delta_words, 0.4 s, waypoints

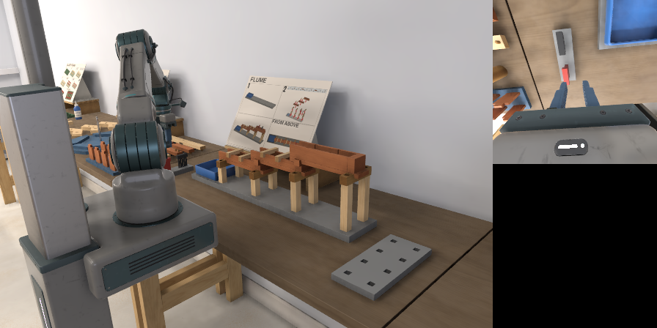R -335 406 1521, 0 100 0, 65 0 -76, 30. Base. Camera 548, -2 32 95, 100 5 0

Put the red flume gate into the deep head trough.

R left 20 down 43 away 15 tipaway 1 ccw 1 B500500500
